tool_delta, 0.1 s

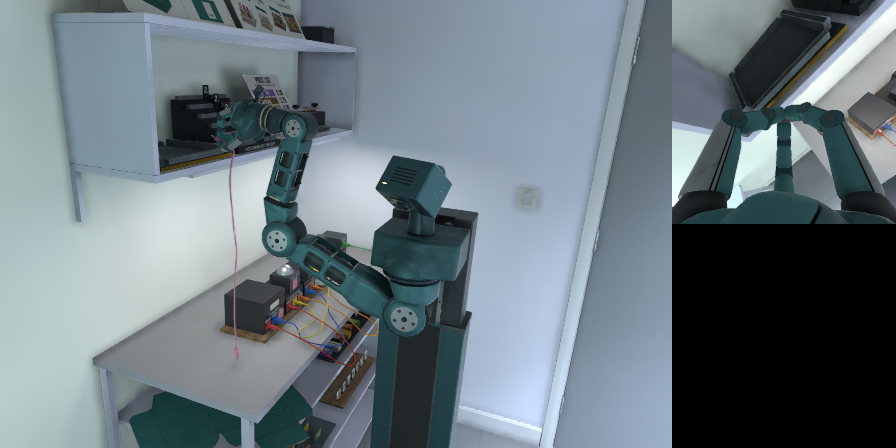R -278 167 1234, -70 45 55, 57 82 5, 5, tips 0 -7 149, 8 4 150, -14 8 152. Base. Camera 1671, 1 30 95, 100 -4 0

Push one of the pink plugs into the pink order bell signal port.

R500500500500500500495t500510494i484490488m524486484 B500500500
